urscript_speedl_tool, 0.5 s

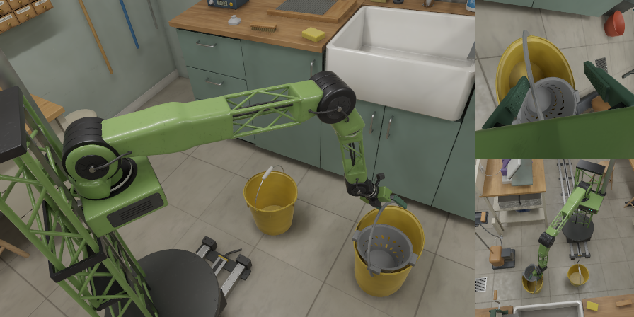R 471 1276 949, 66 75 2, 68 -58 -46, 104. Base. Camera 1682, -10 69 72, 99 14 0

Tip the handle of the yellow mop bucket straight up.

speedl(in_tool([-0.018, 0.092, 0.037, 0.10, 0.12, 0.06]), a=5)
rq_move(0)
set_base([0.000, 0.000, 0.000])
